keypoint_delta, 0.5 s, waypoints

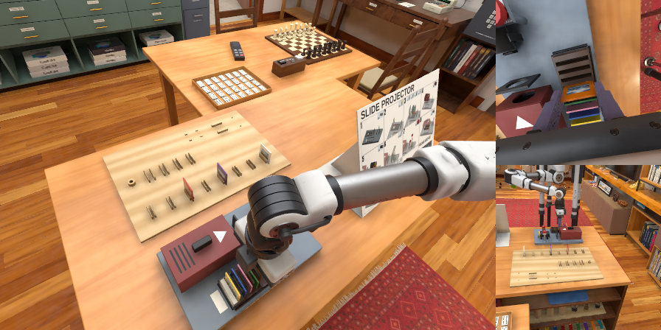R 61 495 173, 0 100 0, 57 0 -82, 49. Base. Camera 578, 7 75 66, 100 -9 0

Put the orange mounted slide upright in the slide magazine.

R500511500503499496498500504 B500500500
